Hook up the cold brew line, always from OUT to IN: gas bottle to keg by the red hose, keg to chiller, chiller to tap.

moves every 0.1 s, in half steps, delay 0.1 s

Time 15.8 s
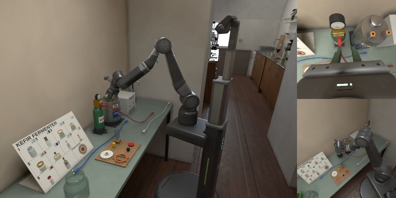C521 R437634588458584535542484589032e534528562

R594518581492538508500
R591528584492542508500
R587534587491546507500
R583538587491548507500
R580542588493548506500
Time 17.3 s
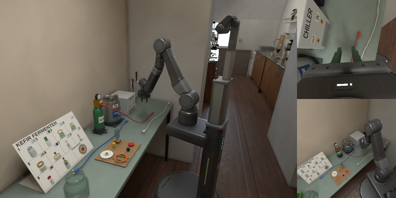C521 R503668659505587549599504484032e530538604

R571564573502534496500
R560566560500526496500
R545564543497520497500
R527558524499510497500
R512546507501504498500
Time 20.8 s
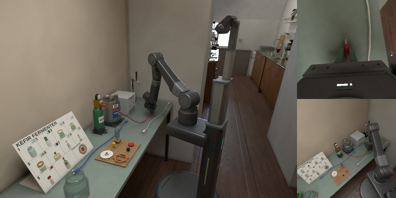C521 R518701676520588543591500459016e522562631

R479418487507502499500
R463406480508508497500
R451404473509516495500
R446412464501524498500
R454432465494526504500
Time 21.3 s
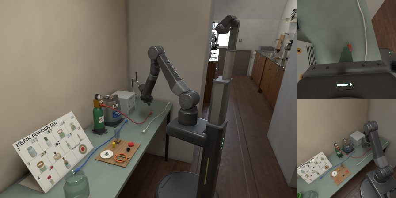C521 R507677670526585545586501449000e521547611

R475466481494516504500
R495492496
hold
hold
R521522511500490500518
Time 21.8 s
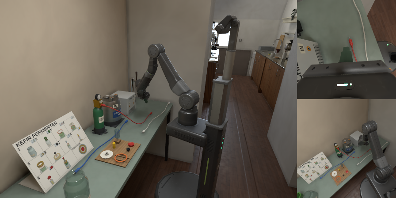C521 R504673668527587541582501443000e521545607

R540548523498480499532
R550562530498472499500
R547564528500466500500
R531560515500474500500
R514550504500486500500
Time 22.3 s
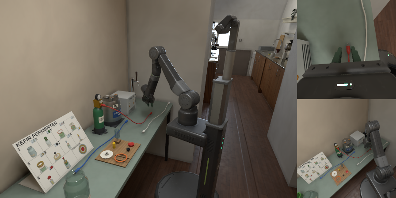C521 R514688674518587546593500464032e524553622

R503528499
hold
R501498498499500502500
hold
hold
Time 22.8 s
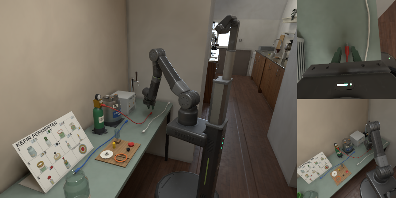C521 R515692674516587546594500466032e524555625

R502520496497504501500
R500542494496506500500
R500550496497506501500
R502546496497504501500
R503534497
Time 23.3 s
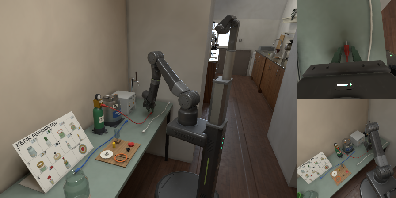C521 R515702673518589543593500462032e520563630

R501520498
hold
hold
hold
R501500498500500500468
hold
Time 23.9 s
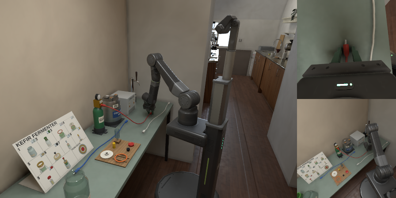C521 R515705673518589542593500462032e519565632

hold
hold
hold
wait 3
R501480498
R501460498502500501500
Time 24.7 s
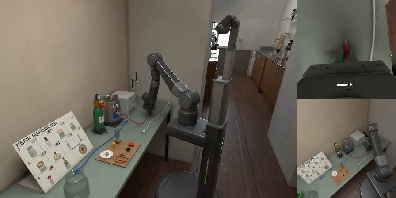C521 R515705673518589542593499462016e520564631

R493438495504502500500
R483418493507504499500
R468404484510510498500
R456402475508518497500
R449408466499528502500
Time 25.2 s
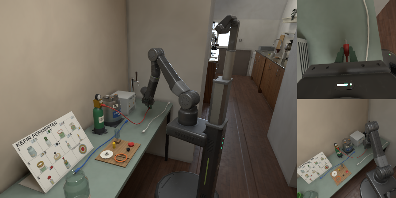C521 R510684671521586546590501457016e520549614

R448418463491534507500
R447428460479536515500
R448438459470536524500
R448442459466532534500
R447444460465528537500
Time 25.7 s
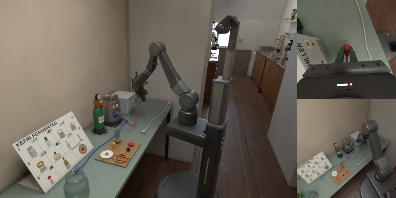C521 R495664661519595524573503431016e526539601

R448444463464524539500
R446446464464520544500
R446444464467518547500
R446442464469518548500
R444440463471518549500
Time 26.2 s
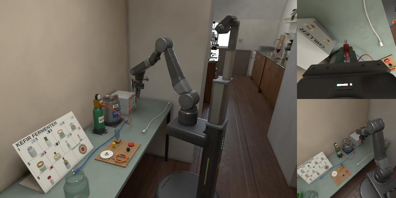C521 R480649650482598492556504417016e538532599

R440438462475516550500
R438436461476518551500
R436436460479522550500
R432434461480526548500
R426436458482528547500
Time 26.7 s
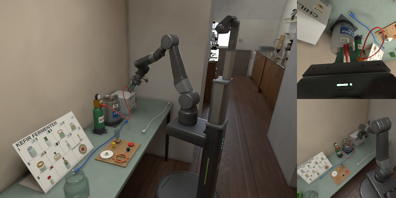C521 R462632639438576480538507408016e546527595

R420440453485530541500
R413448448487530536500
R410468445489526526500
R411488448490520518500
R426514458492512510500
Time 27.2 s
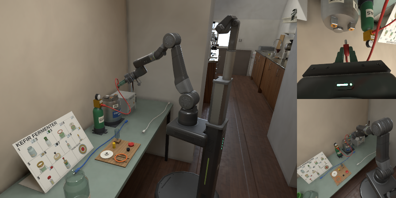C521 R438619625414550491513504401016e544526589

R447536471494504504500
R473542487
R493538495
R503528499
R504522500
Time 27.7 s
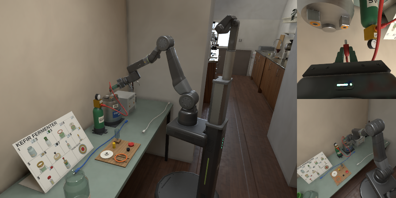C521 R428628620412547492509501400016e535531592

hold
R503502499
hold
hold
hold
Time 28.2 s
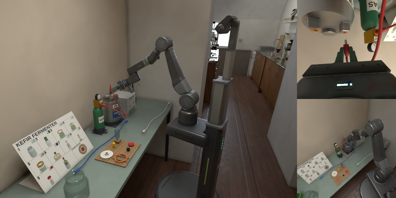C521 R428630620412547492509501400016e534531592

R502500501
R504500502
hold
hold
hold
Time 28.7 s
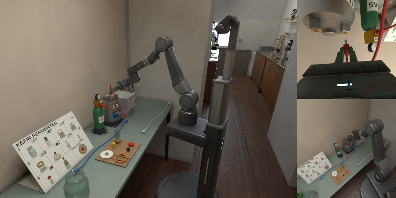C521 R428630620412547492509501400016e534532593

R503508499498500499500
R504516500
R504520500
R503520499
R501518498
R498514499
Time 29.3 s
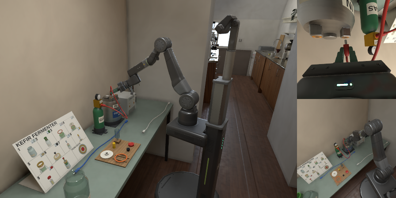C521 R429635620412547492509500400016e531534595

R501516498
R503518499
R503528499499500497500
R503538499499500491500
R504540500500500489500
